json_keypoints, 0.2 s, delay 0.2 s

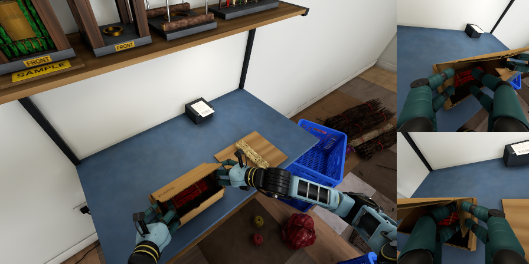R 528 -155 141, 80 29 -52, 18 -95 -26, 0, tips 19 -11 129, 19 4 126, -19 10 129, -19 -6 127. L 504 70 160, 64 -60 -49, -50 -80 32, 29, tips 19 22 131, 19 -23 131, -19 -23 131, -19 22 131. Base. Camera 271 112 743, 55 -40 -74, -58 -81 0
{"right": {"points": [432.5, -190.1, 204.3, 526.6, -145.5, 144.0, 530.2, -164.5, 138.8], "thumb": [18.5, -10.7, 129.4], "index": [18.6, 4.0, 126.4], "middle": [-18.6, 10.1, 129.3], "ring": [-18.6, -5.7, 126.9]}, "left": {"points": [427.7, 141.6, 218.4, 492.0, 50.7, 167.5, 516.3, 89.6, 151.8], "thumb": [18.5, 22.1, 131.3], "index": [18.6, -22.7, 130.8], "middle": [-18.6, -23.3, 131.0], "ring": [-18.6, 21.7, 131.2]}, "base": [0.0, 0.0, 0.000]}

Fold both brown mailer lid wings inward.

{"right": {"points": [433.3, -188.9, 202.7, 526.9, -143.9, 141.7, 530.5, -162.9, 136.5], "thumb": [18.5, -6.8, 128.1], "index": [18.6, 0.6, 125.8], "middle": [-18.6, 0.1, 125.3], "ring": [-18.6, 3.2, 122.5]}, "left": {"points": [385.1, 81.1, 250.6, 443.8, -12.7, 201.3, 467.7, 10.4, 197.3], "thumb": [18.5, 15.9, 129.3], "index": [18.6, -14.0, 128.7], "middle": [-18.6, -14.5, 129.0], "ring": [-18.6, 12.7, 128.2]}}
